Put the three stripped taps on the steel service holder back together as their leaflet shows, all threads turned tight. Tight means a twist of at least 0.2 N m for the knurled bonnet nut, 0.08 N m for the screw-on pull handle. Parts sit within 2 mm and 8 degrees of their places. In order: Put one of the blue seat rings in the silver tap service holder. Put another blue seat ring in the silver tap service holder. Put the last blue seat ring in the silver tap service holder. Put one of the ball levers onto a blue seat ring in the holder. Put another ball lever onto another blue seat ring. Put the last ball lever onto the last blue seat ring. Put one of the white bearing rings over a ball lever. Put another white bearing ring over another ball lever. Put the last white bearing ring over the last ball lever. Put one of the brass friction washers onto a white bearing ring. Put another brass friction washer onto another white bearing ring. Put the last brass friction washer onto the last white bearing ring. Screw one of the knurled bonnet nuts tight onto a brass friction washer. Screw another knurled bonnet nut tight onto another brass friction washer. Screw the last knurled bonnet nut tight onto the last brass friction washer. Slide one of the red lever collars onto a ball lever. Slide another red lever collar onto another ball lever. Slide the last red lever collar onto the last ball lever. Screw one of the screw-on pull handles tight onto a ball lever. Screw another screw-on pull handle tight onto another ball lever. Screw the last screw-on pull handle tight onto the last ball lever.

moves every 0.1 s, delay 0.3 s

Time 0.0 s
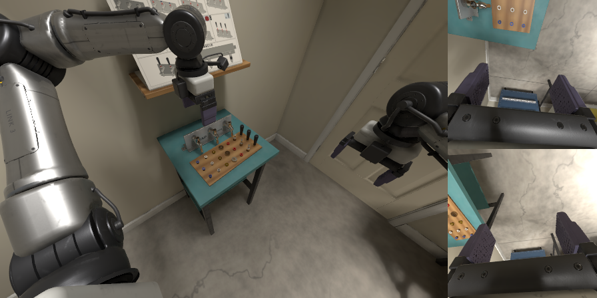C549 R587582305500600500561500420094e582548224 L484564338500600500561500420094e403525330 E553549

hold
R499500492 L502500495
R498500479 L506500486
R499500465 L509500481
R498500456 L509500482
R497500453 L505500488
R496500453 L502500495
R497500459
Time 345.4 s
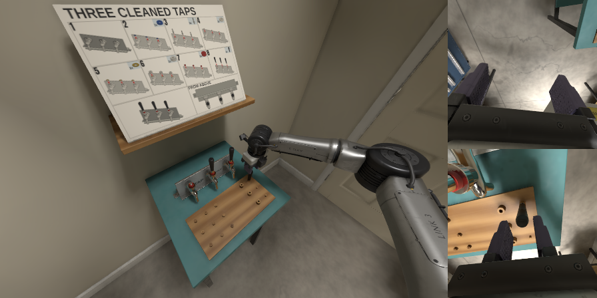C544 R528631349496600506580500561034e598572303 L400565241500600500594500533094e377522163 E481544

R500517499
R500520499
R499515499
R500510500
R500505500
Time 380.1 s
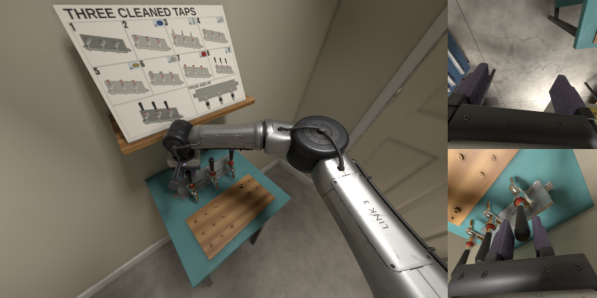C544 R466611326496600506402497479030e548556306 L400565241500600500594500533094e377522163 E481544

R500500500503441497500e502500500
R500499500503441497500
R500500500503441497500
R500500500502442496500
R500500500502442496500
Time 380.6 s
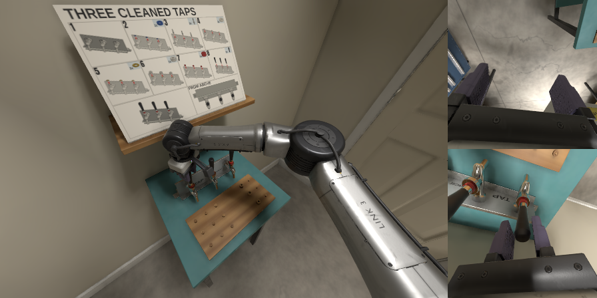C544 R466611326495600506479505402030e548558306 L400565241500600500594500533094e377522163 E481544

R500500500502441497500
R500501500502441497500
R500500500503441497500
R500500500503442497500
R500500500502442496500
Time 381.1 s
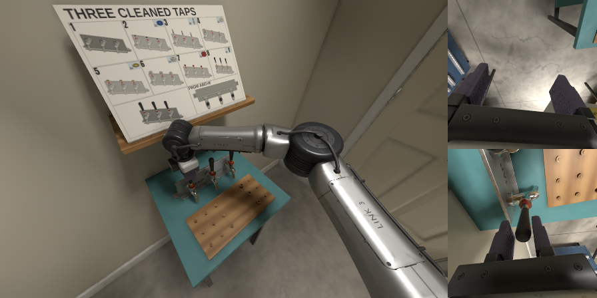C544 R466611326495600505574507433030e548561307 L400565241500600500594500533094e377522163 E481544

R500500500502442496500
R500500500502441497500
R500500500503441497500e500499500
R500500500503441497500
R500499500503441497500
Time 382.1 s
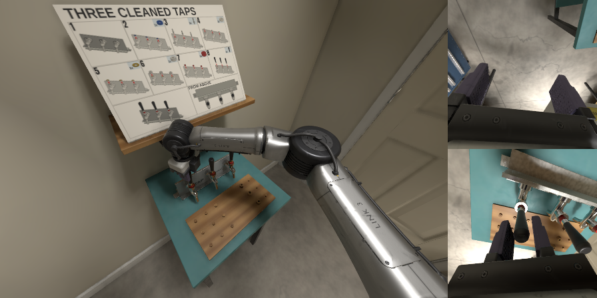C544 R466611326496600506533496594030e548563307 L400565241500600500594500533094e377522163 E481544

hold
hold
R500501499
hold
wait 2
R500500500500500500470
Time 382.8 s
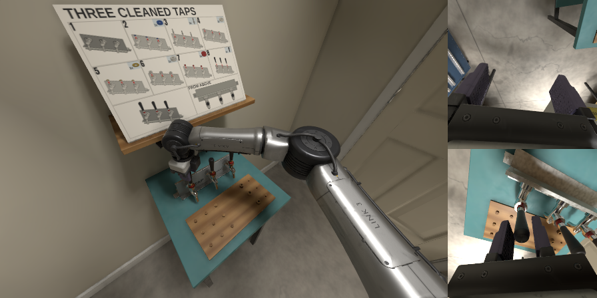C544 R466611325496600505531496595030e548563307 L400565241500600500594500533094e377522163 E481544

hold
hold
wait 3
R500500500500504500500
R500500500499522501500
R500500500498543503500
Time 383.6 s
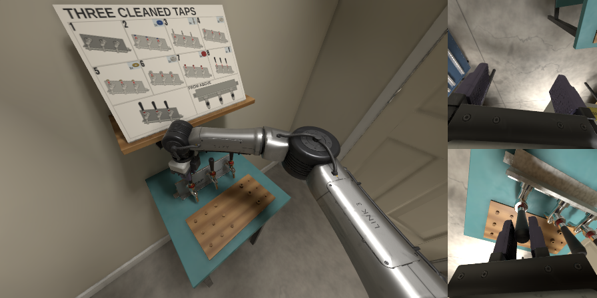C544 R466611325496600505532496595021e548563307 L400565241500600500594500533094e377522163 E481544

R500500500498555504500
R500500500498557504500
R500500500497557504500e500497500
R499500500497557504500
R499500500498557504500
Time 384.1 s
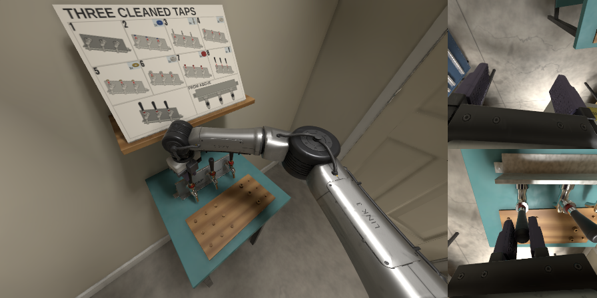C544 R466611326497600506580499560021e548563307 L400565241500600500594500533094e377522163 E481544

R499500500498557505500
R499500500498557505500
R499500501498557505500e501496500
R499500501498557504500
R499500501499557504500
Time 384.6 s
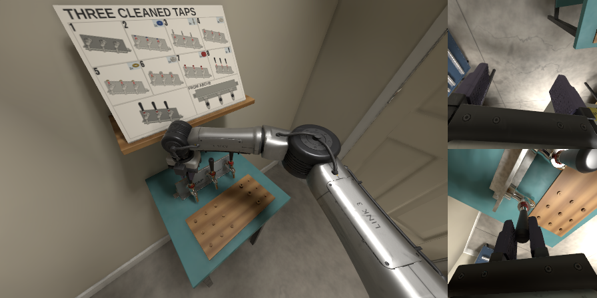C544 R466611325497600505593505464021e548562307 L400565241500600500594500533094e377522163 E481544

R500500501499557504500
R500500501499557504500
R500500501499558504500
R499500500498559504500e499494499
R499500501498558504500
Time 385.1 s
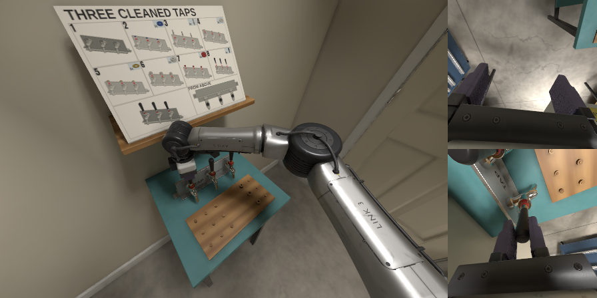C544 R467611331497600505529506404022e548560311 L400565247500600500595500532094e376521169 E481544

R500500501498554503500
R501500500499535502500
R501500500500515501500
R500500500500504500500
hold
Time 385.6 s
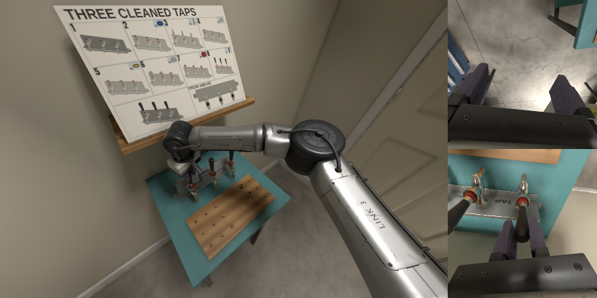C544 R467611331496600506430501429022e549558311 L400565247500600500595500532094e376521169 E481544

hold
R500500500500501500516
hold
hold
hold
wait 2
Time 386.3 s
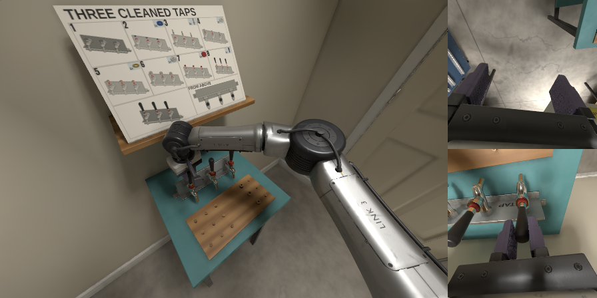C544 R467611331496600506426501433021e548557311 L400565247500600500595500532094e376521169 E481544

hold
R503498496
R508496491
R517495483
R525496477
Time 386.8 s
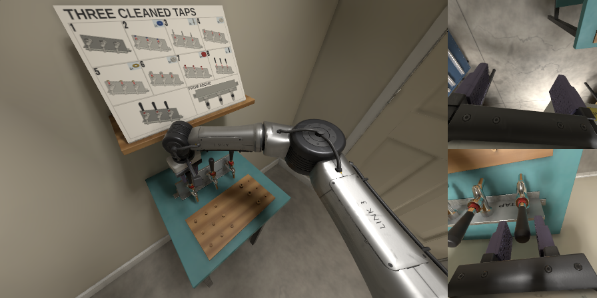C544 R467611330496600506425501434037e549557311 L400565247500600500595500532094e376521169 E481544

R535492475
R543488475
R548486477e548486496
R548485479
R544486482
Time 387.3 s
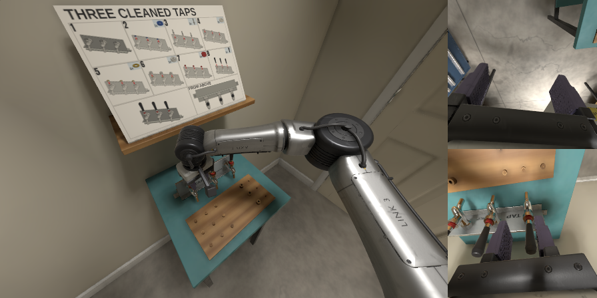C544 R482607320496600506425501434037e565553311 L400565247500600500595500532094e376521169 E481544

R537488484
R527492488
R518494492
R510497496
R506498498
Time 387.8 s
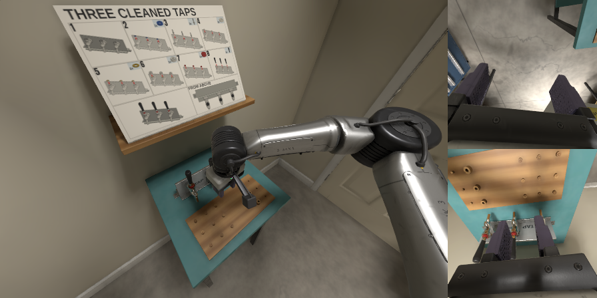C544 R502601311496600506425501434037e585549308 L400565247500600500595500532094e376521169 E481544

hold
R501499500
hold
hold
hold
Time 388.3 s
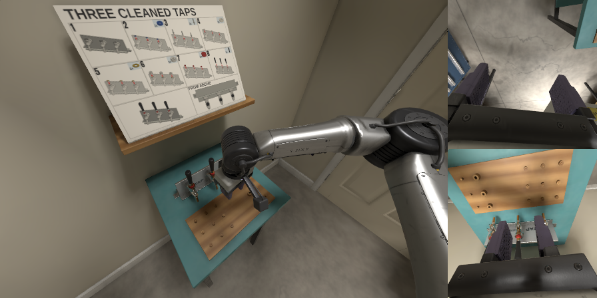C544 R505600309496600506425501434037e589549307 L400565247500600500595500532094e376521169 E481544

hold
hold
hold
hold
hold
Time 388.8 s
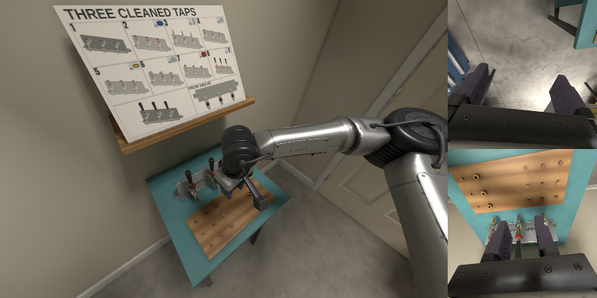C544 R505600309496600506425501434037e589548307 L400565247500600500595500532094e376521169 E481544

hold
hold
hold
hold
hold
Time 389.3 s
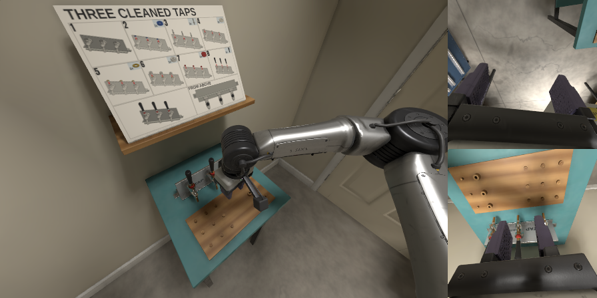C544 R505600309496600506425501434037e589548307 L400565247500600500595500532094e376521169 E481544

done
